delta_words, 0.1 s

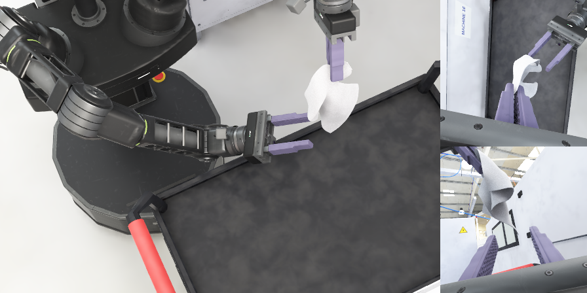R 118 1460 662, 87 -49 -10, -12 -1 -99, 54. L 164 1273 700, 7 87 -49, -22 50 84, 4. Camera 2539, -4 92 39, 100 5 0

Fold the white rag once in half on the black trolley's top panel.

R right 17 up 11 near 4 tipnear 2 ccw 1 tipright 2 close 8 L near 1 open 2
